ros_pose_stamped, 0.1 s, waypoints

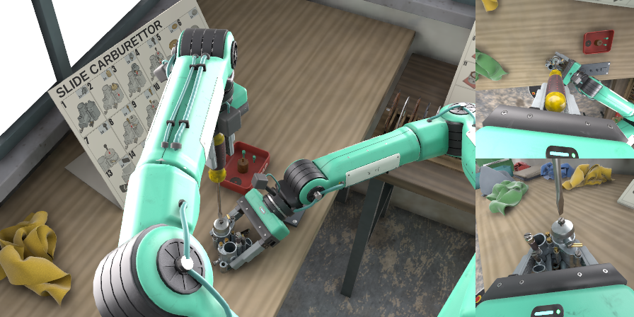R 558 -61 20, 34 81 -47, 92 -39 0, 75. L 572 -69 291, -8 1 -100, -10 -100 0, 31. Base. Camera 139 433 1053, 40 -51 -76, -79 -61 -1
right_pose: {position: {x: 0.5585, y: -0.0614, z: 0.0196}, orientation: {x: -0.714, y: -0.474, z: -0.429, w: 0.285}}
right_gripper: {position: 0.0754}
left_pose: {position: {x: 0.5725, y: -0.0687, z: 0.2906}, orientation: {x: -0.998, y: 0.048, z: 0.042, w: 0.004}}
left_gripper: {position: 0.0307}
base: {forward: 0.0000, left: 0.0000, turn_left: 0.000}

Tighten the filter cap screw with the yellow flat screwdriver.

right_pose: {position: {x: 0.5588, y: -0.0615, z: 0.0189}, orientation: {x: -0.715, y: -0.475, z: -0.430, w: 0.282}}
right_gripper: {position: 0.0652}
left_pose: {position: {x: 0.5728, y: -0.0693, z: 0.2889}, orientation: {x: -0.995, y: -0.093, z: 0.041, w: -0.004}}
left_gripper: {position: 0.0000}
base: {forward: -0.0002, left: 0.0006, turn_left: 0.000}
